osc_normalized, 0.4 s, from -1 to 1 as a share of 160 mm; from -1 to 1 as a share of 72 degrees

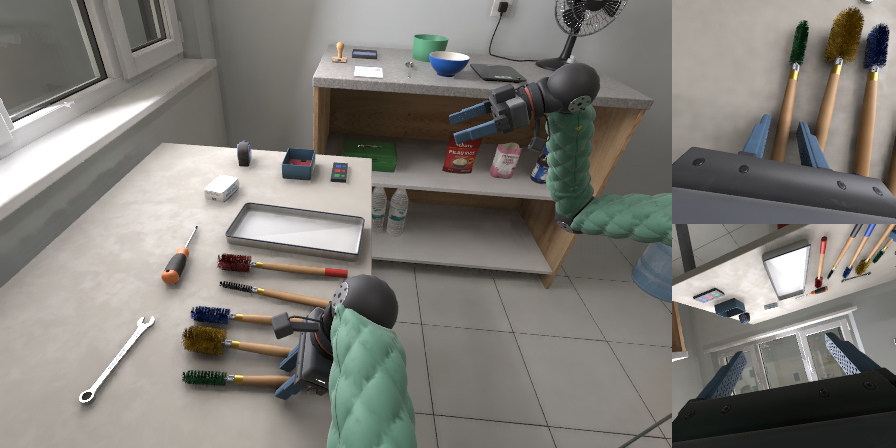R 569 -467 296, 89 5 -45, -3 100 5, 110. L 802 -9 20, 52 10 -85, 18 -98 0, 37. Camera 680 308 577, 14 -79 -59, -98 -20 4

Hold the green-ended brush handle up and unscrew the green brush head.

[0.000, 0.000, 0.000, 0.000, 0.000, 0.000, -1.00, 0.002, -0.001, -0.013, -0.005, 0.004, 0.000, 1.00]
